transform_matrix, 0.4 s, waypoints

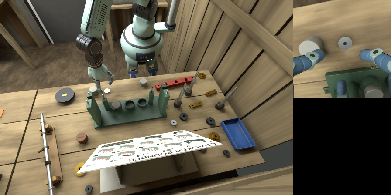R 353 -296 84, 1 0 -100, 63 78 1, 63, tips 0 -40 147, 34 20 147, -35 19 147. Base. Camera 872 -172 685, -55 13 -82, 18 98 4
matrix: -0.775 0.632 0.011 0.353 0.632 0.775 -0.001 -0.296 -0.009 0.006 -1.000 0.084; gripper: 0.063; thumb: 0.000 -0.040 0.147; index: 0.034 0.020 0.147; middle: -0.035 0.019 0.147
base: 0.000 0.000 0.000

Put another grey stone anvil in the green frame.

matrix: -0.775 0.631 -0.001 0.335 0.631 0.775 0.005 -0.359 0.004 0.004 -1.000 0.065; gripper: 0.064; index: 0.034 0.020 0.146; middle: -0.035 0.020 0.147
